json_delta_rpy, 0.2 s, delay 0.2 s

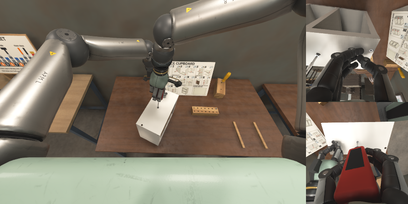R 465 -25 402, 2 3 -100, -92 39 -1, 36, tips 0 -22 143, 23 27 145, 0 31 146, -23 -15 137. L 564 -64 278, -15 -34 -93, 91 -42 1, 0, tips 0 8 144, 23 7 139, 0 -6 147, -23 -2 145. Base. Head 0 57. Camera 119 0 855, 54 0 -84, 0 -100 0

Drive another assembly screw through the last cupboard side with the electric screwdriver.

{"right": {"position": {"x": 0.0, "y": 0.0, "z": -0.5}, "grip": 0.16}}
